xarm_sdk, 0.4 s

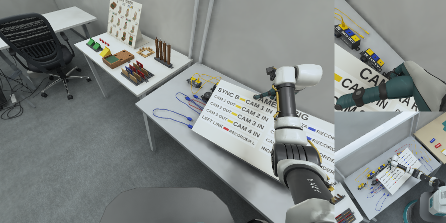R 540 -515 971, -17 12 -98, 79 -58 -21, 55, tips 92 -25 85, 20 46 116, 4 45 116, -9 38 58, -21 37 54. Base. Head -1 51. Camera 72 -7 1509, 62 0 -78, -1 -100 0
arm.set_servo_cartesian([540.2, -514.8, 971.2, -167.9, 0.2, 53.5])
arm.set_gripper_position(489)
arm.move_thumb(91.6, -24.7, 85.4)
arm.move_index(20.4, 45.7, 115.7)
arm.move_middle(3.9, 45.4, 115.6)
arm.move_ring(-9.3, 38.1, 58.3)
arm.move_little(-21.0, 37.4, 54.4)
base.move(0.0, 0.0, 0.0)
head.move(-0.5, 51.2)

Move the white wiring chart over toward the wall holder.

arm.set_servo_cartesian([502.0, -485.9, 1004.3, -171.3, 0.0, 53.3])
arm.set_gripper_position(400)
arm.move_thumb(91.4, -24.8, 85.9)
arm.move_index(20.3, 33.4, 111.1)
arm.move_middle(5.6, 37.3, 109.5)
arm.move_ring(-9.4, 37.6, 58.8)
arm.move_little(-20.6, 37.4, 54.3)
base.move(-0.1, 0.1, 0.0)
